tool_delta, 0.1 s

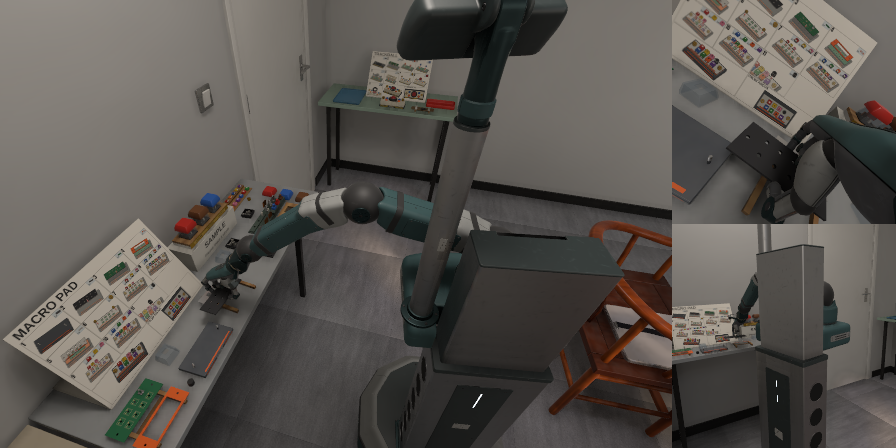R -352 884 674, -4 99 -15, -94 1 34, 34, tips 15 13 110, 15 80 111, 6 44 65. Base. Camera 1691, 0 65 76, 100 -1 0

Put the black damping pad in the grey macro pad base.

R500500499500500500485t500504500i501496499m500500501 B490500502
